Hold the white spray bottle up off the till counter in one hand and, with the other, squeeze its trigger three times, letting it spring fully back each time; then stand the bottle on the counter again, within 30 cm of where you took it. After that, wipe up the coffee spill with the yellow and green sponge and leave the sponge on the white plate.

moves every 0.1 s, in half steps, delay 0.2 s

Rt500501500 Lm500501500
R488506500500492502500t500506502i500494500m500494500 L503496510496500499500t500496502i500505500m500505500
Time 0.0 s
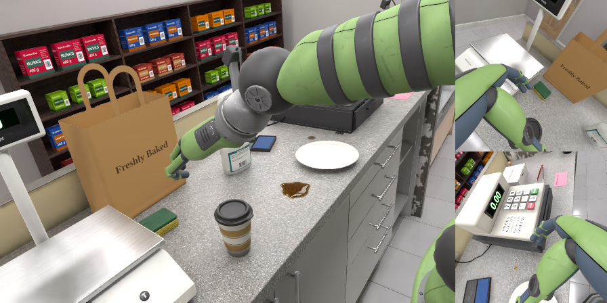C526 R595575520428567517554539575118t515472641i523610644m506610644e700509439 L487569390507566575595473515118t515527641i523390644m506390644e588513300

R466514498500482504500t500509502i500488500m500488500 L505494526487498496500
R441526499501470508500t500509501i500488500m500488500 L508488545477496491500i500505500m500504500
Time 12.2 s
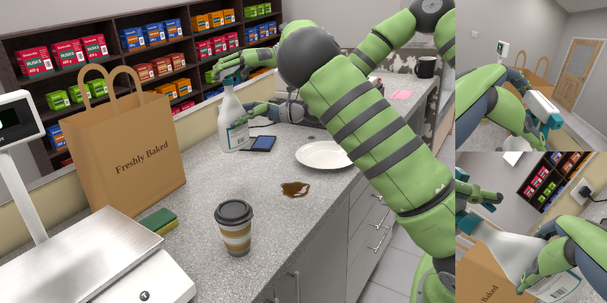C526 R492595497406512469469500595058t514506648i522578645m506579645e627533484 L494562500431554548571535561093t515515644i523406644m506407644e531533396

Lt500506499
Lt500503500i500497500
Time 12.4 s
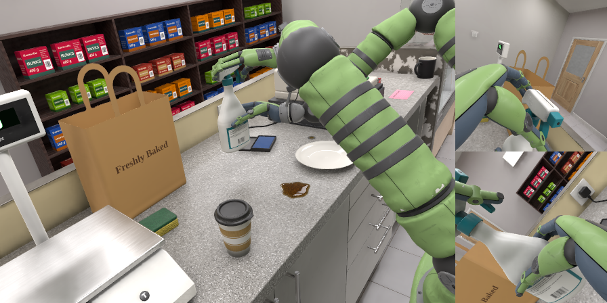C526 R492595497406512469469500595060t514504647i522578645m506579645e627533484 L494562500431554548571535561098t515517643i523404644m506405644e531533396

hold
hold
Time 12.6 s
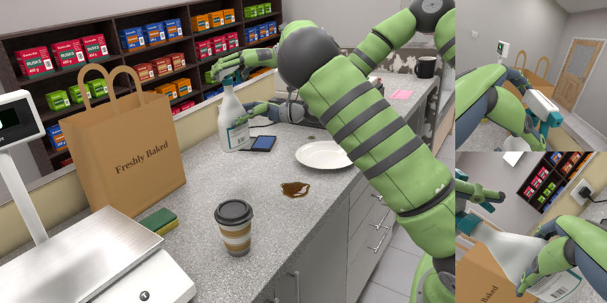C526 R492595497406512469469500595060t514504647i522578645m506579645e627533484 L494562500431554548571535561104t515520643i523401644m506401644e531533396

Rt504529502i498474493m499484495
Lt500499499
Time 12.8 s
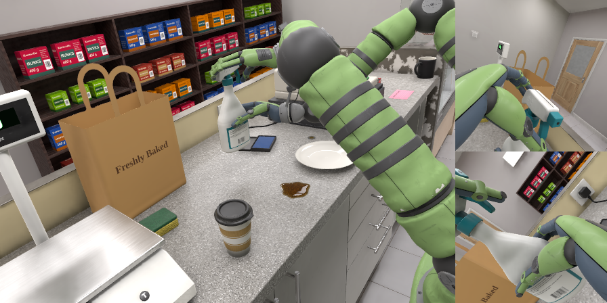C526 R492595497406512469469500595060t514504647i522578645m506579645e627533483 L494562500431554548571535561103t515519644i523401644m506401644e531533396

hold
Lt500497502i500503500m500503500
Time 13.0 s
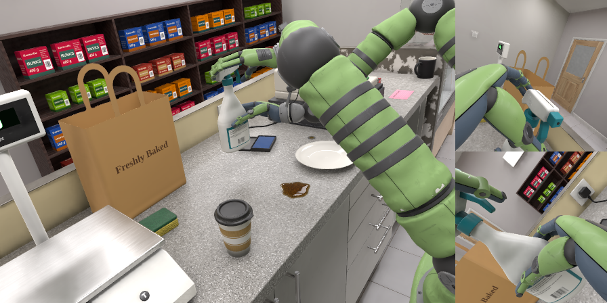C526 R492595497406512469469500595059t515504647i522578645m505579645e627533483 L494562500431554548571535561104t515519643i523401644m506401644e531533396

Lt500490501i500509500m500508500
Lt500490500i500512500m500512500
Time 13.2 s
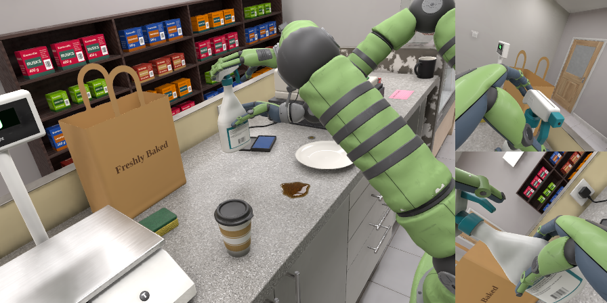C526 R492595497406512469469500595059t515504647i522578644m505579645e627533483 L494562500431554548571535561102t515518643i523401644m506401644e531533396

Lt500494498i500512500m500512500
Lt500498500i500501500m500506500
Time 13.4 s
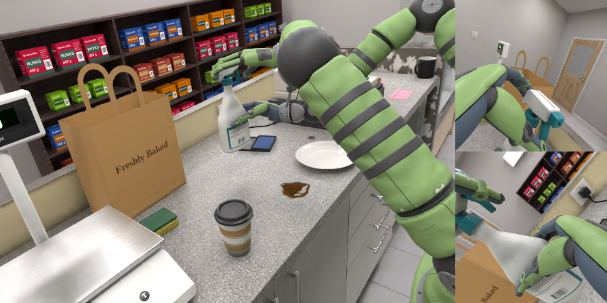C526 R492595497406512469469500595059t515504647i522578644m505579645e627533484 L494562500431554548571535561087t515510645i523408644m506408644e531533396

Lt500488505i499507500m500501499
Lt501472502i499515499m500504499
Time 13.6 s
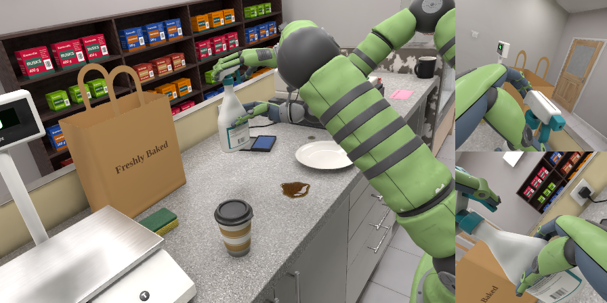C526 R492595497406512469469500595059t515504647i522578644m505579645e627533484 L494562500431554548570535562086t515513645i523412644m506413644e531533396

Lt502460500i498524497m499510498
Lt502477503i499519498m500509498
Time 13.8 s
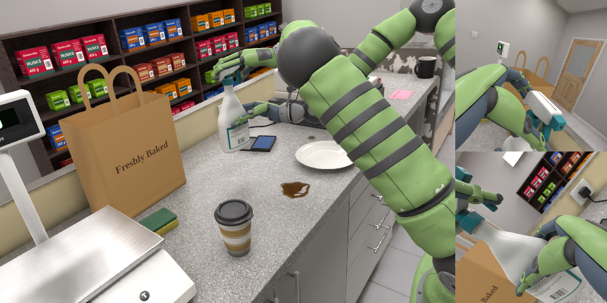C526 R492595497406512469469500595059t515504647i522578645m504579645e627533484 L494562500431554548571535561084t513510645i523410644m506410644e531533396

Lt503500504i499506500m500502500
Lt502512502i500501500m500500499
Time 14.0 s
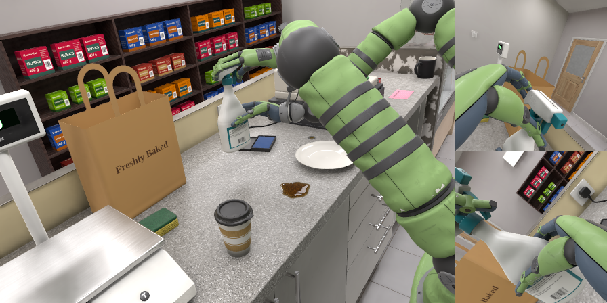C526 R492595497406512469469500595059t515505647i522578645m504579645e627533484 L494562500431554548571535561076t512500645i524409644m506410644e531533396

Lt502511498i499498500m500498500
Rt502529501i499474493m501485496 Lt500502498i500498500m500497500
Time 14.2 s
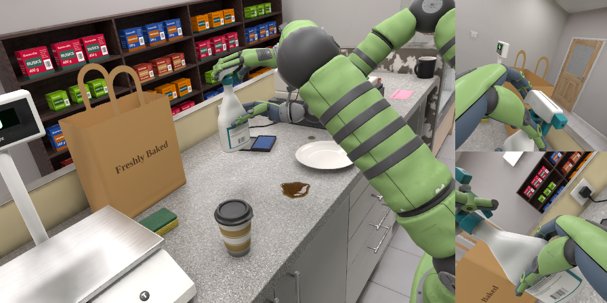C526 R492595497406512469468500595059t515505647i522578645m504579645e627533484 L494562500431554549571535561086t514511646i523410644m507410644e531533396

Lt500502498i500497500m500497500
Lt500504499i500492500m500493500
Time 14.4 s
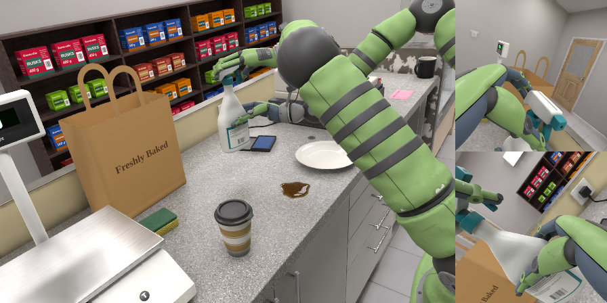C526 R492595497406512469469500595059t515504647i522578645m505579645e627533484 L494562500431554548571535561092t514515644i523408644m507409644e531533396

Lt501504499i500492500m500493500
Lt501506499i500495500
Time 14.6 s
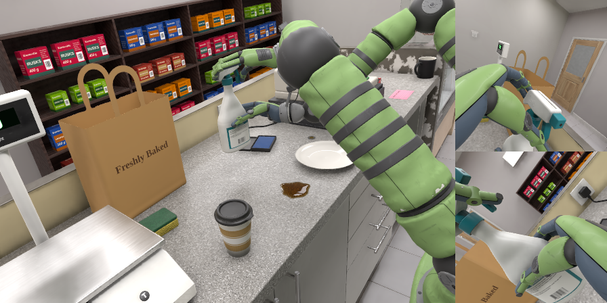C526 R492595497406512469469500595060t514504647i522578645m505579645e627533484 L494562500431554548571535561095t514516643i523405644m507406644e531533396

Lt500502500
Lt500499500
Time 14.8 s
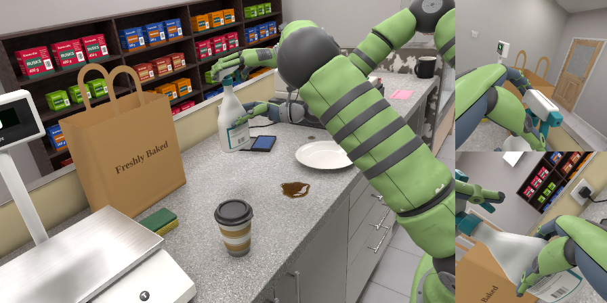C526 R492595497406512469469500595060t514504647i522578645m505579645e627533484 L494562500431554548571535561103t515519643i523400644m507401644e531533396

hold
Lt500499499
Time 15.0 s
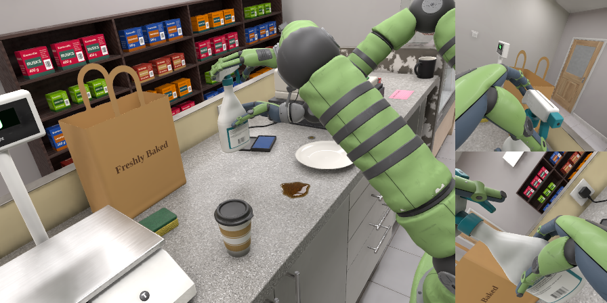C526 R492595497406512469469500595060t514504647i522578645m505579645e627533484 L494562500431554548571535561103t515519644i523400644m507401644e531533396

hold
hold
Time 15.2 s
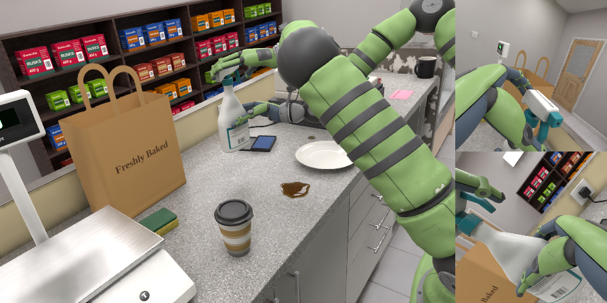C526 R492595497406512469469500595060t514504647i522578645m505579645e627533483 L494562500431554548571535561102t515518643i523400644m507401644e531533396

L520480485t500502500i500498500m499498500
L537462471
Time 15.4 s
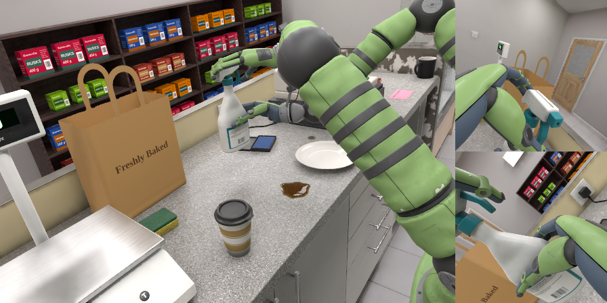C526 R492595497406512469469500595060t514504647i522578645m505579645e627533483 L494562500431554548571535561102t515517643i523400644m507401644e531533396

L549442454500504496500
R502498498 L543438444497510492500m500499500
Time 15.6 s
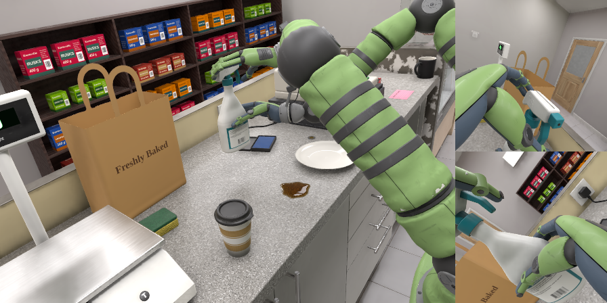C526 R492595497406512469469500595060t514504647i522578645m505579645e627533483 L496560498431554548571535561105t515519643i523399644m506399644e532531394

R502516498 L515448446496518486500
R501540496502500502500 L484464452494526481500
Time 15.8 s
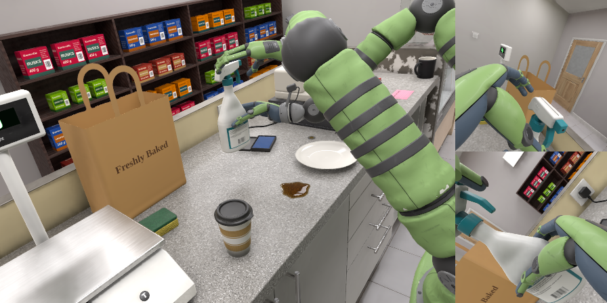C526 R492595497406512469469500595060t514504647i522578645m505579645e627533484 L501554494433556550573534560106t515520643i523398644m506399644e533527389

R501564496e466536516 L459480459493530477500e471474401
R501576496504500501500 L451486462493530477500e472482405
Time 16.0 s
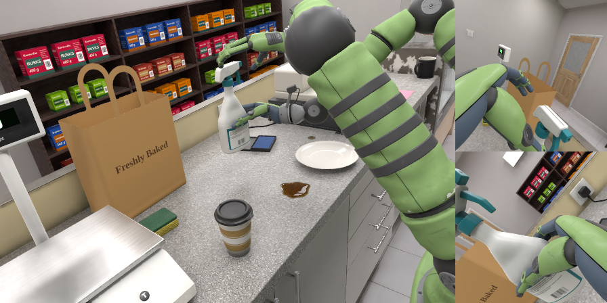C526 R492598497406512469469500595060t514504647i522578645m505579645e626535485 L500551490440560553578531554106t515519643i523398644m506399644e532523381

R501572496 L451490466493528479500
R502564498 L460490473496524482500
